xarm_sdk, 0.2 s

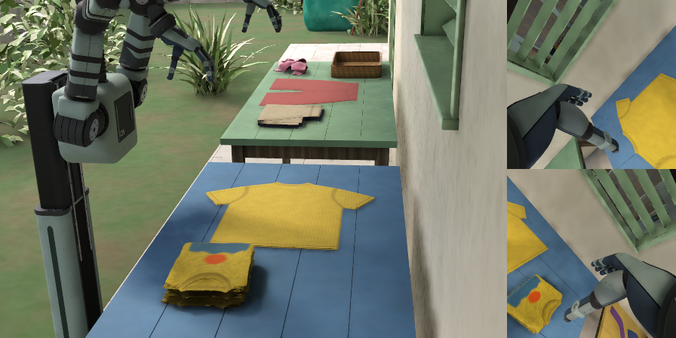R 439 -352 1321, 0 0 -100, 100 0 0, 81, tips 13 -10 103, 18 89 104, 3 90 105, -11 90 102. L 531 119 1358, 0 0 -100, -100 0 0, 81, tips 13 10 103, 18 -89 104, 3 -89 105, -11 -90 102. Base. Camera 850 -1842 1640, -17 93 -34, 99 17 -4
right.set_servo_cartesian([438.6, -352.3, 1320.8, -179.9, -0.1, 90.0])
right.set_gripper_position(850)
right.move_thumb(12.5, -10.3, 103.3)
right.move_index(17.8, 89.0, 104.3)
right.move_middle(3.3, 89.6, 105.3)
right.move_ring(-10.6, 89.9, 102.2)
left.set_servo_cartesian([531.0, 119.2, 1358.3, 180.0, -0.1, -90.2])
left.set_gripper_position(850)
left.move_thumb(12.6, 10.3, 103.3)
left.move_index(17.7, -89.0, 104.3)
left.move_middle(3.4, -89.5, 105.3)
left.move_ring(-10.6, -90.1, 102.1)
base.move(0.0, 0.0, 0.0)

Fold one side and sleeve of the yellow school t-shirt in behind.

right.set_servo_cartesian([446.0, -353.9, 1310.5, -179.9, 0.0, 90.0])
right.set_gripper_position(791)
right.move_thumb(12.5, -2.7, 104.3)
right.move_index(17.8, 81.4, 105.3)
right.move_middle(3.3, 82.0, 105.3)
right.move_ring(-10.5, 82.2, 102.2)
left.set_servo_cartesian([531.0, 122.5, 1346.1, 179.9, 0.0, -89.8])
left.set_gripper_position(798)
left.move_thumb(12.6, 3.2, 104.4)
left.move_index(17.7, -81.4, 105.3)
left.move_middle(3.4, -81.9, 105.3)
left.move_ring(-10.5, -82.4, 102.1)
